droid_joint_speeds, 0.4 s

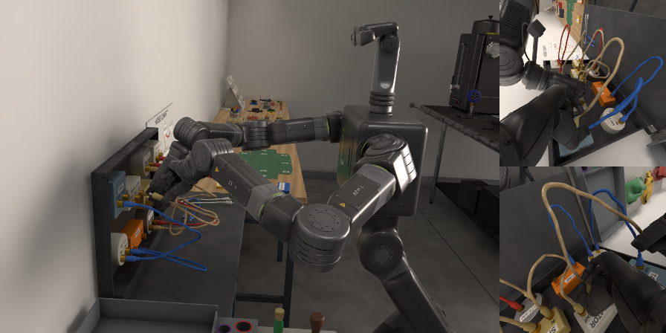R joints 82 -5 -71 59 54 -81 -49, 591 75 1039, 54 -45 -71, 0 85 -53, 0, tips 18 37 106, 19 55 108, 6 44 63, -10 43 56, -22 41 51. L joints 67 56 -55 107 77 -54 -57, 550 205 1095, 71 8 -70, -6 100 5, 0, tips 18 -37 106, 19 -56 108, 6 -45 63, -10 -43 56, -22 -42 51. Torso joints 348. Base. Camera 309 1227 1513, 3 -96 -29, -100 -4 4

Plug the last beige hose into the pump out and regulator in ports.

[0.00, -0.01, 0.00, -0.03, 0.00, 0.01, -0.01, 1.00, -0.004, -0.020, 0.015, -0.003, 0.019, 0.014, 0.000, 0.004, -0.004, 0.000, 0.000, 0.000, -0.001, 0.003, 0.000, 0.00, 0.00, 0.00, -0.01, 0.00, 0.00, -0.01, 1.00, 0.000, 0.000, 0.000, 0.000, 0.000, 0.000, 0.000, 0.000, 0.000, 0.000, 0.000, 0.000, 0.000, 0.000, 0.000, 0.000, 0.000, 0.000, 0.000]
